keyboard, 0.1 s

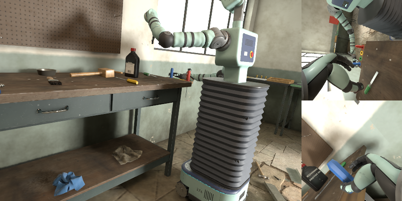R 214 177 1879, -71 -2 -71, -71 0 71, 44, tips 13 11 105, 18 67 105, 4 67 105. L 34 -72 1537, -21 88 42, -89 0 -45, 46, tips 12 -10 104, 18 -68 105, 3 -68 105. Base. Camera 1085, 2 23 97, 100 -9 0

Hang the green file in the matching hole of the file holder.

R> d9 r6 w10
